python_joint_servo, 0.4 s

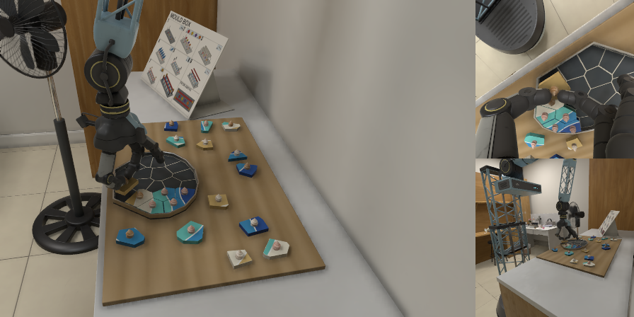R joints -9 70 8 124 27 -17 -64, 457 129 62, 1 0 -100, 65 76 1, 8, tips 0 -18 158, 30 111 167, 0 14 160, -30 110 167. Torso joints 873. Base. Camera 441 -645 615, 30 78 -54, 94 -32 6
arm.servo_j([-0.162, 1.224, 0.143, 2.171, 0.478, -0.293, -1.116])
arm.gripper.move(0.008)
arm.move_thumb(0.000, -0.018, 0.158)
arm.move_index(0.030, 0.111, 0.167)
arm.move_middle(0.000, 0.014, 0.160)
arm.move_ring(-0.030, 0.110, 0.167)
torso.move(0.873)
base.move(0.000, 0.000, 0.000)

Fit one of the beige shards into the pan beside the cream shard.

arm.servo_j([-0.164, 1.250, 0.139, 2.149, 0.476, -0.292, -1.112])
arm.gripper.move(0.000)
arm.move_thumb(0.000, -0.016, 0.157)
arm.move_index(0.030, 0.110, 0.168)
arm.move_middle(0.000, 0.011, 0.159)
